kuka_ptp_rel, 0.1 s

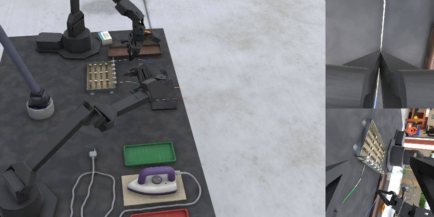R joints 43 63 28 67 99 -8, 346 45 125, -74 55 -39, -34 19 92, 66. L joints 23 5 123 6 60 29, 325 338 37, -17 -4 -99, -18 98 -1, 0. Camera 511 -1285 1122, -2 76 -64, 100 4 2

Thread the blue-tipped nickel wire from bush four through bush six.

L: PTP_REL {A1 0.23, A2 -0.32, A3 0.40, A4 0.03, A5 -0.10, A6 0.14}
